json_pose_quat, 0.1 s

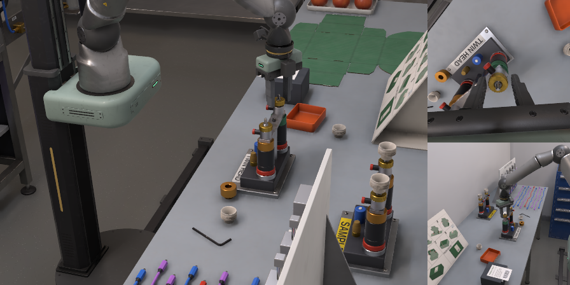R 565 -77 190, 0 0 -100, 61 80 0, 40. Base. Camera 940 -1644 999, -29 82 -50, 95 31 -4
{"arm": {"position": [0.565, -0.077, 0.190], "rotation": [0.001, 0.319, 0.948, -0.002], "gripper": 0.040}, "base": [0.000, 0.000, 0.000]}

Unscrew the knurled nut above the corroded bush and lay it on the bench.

{"arm": {"rotation": [0.001, 0.371, 0.929, -0.002]}}
